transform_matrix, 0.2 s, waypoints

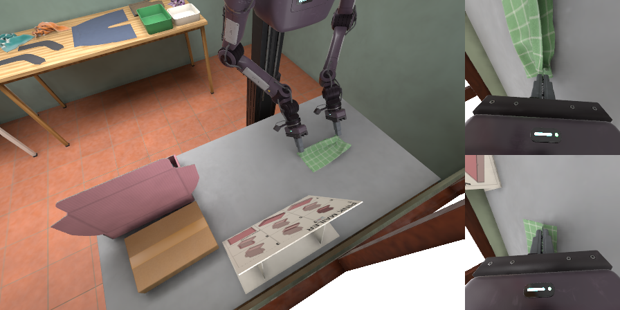R 368 -75 38, 67 1 -75, -75 -2 -67, 2. L 373 151 38, 63 0 -78, -75 26 -61, 2. Base. Camera 774 -606 885, -52 22 -83, 45 89 -4
right matrix: 0.020 -0.745 0.667 0.368 -1.000 -0.016 0.012 -0.075 0.002 -0.667 -0.745 0.038; gripper: 0.002
left matrix: -0.199 -0.749 0.632 0.373 -0.966 0.259 0.003 0.151 -0.166 -0.610 -0.775 0.038; gripper: 0.002
base: 0.000 0.000 0.000

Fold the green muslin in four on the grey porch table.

right matrix: 0.020 -0.762 0.648 0.375 -1.000 -0.015 0.012 -0.075 0.001 -0.648 -0.762 0.046; gripper: 0.003
left matrix: -0.316 -0.739 0.594 0.378 -0.919 0.394 0.002 0.150 -0.236 -0.546 -0.804 0.047; gripper: 0.000
